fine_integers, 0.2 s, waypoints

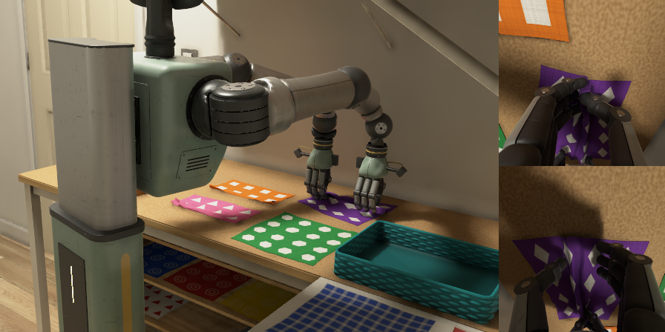R 694 -141 811, -1 -1 -100, -99 -16 1, 46, tips 0 -33 145, 23 31 146, 0 31 147, -23 31 147. L 669 35 801, 0 0 -100, 99 15 0, 0, tips 0 7 144, 23 -2 144, 0 -11 148, -23 -2 144. Base. Camera -648 -1022 1373, 66 69 -28, 73 -69 3
69415,-14106,81091,23832,-20337,-16,4575,0,-3269,14494,2303,3070,14638,0,3076,14657,-2303,3090,14692,66942,3481,80124,-20423,-23844,35,10,0,660,14373,2303,-189,14423,0,-1120,14786,-2303,-234,14435,0,0,0

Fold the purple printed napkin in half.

69504,-14091,80891,23832,-20338,-21,4572,0,-3276,14490,2303,3041,14658,0,3056,14652,-2303,3016,14611,66895,3484,79954,-20421,-23824,39,0,0,-289,13944,2303,-60,14362,0,19,14361,-2303,-65,14361,0,-2,-6
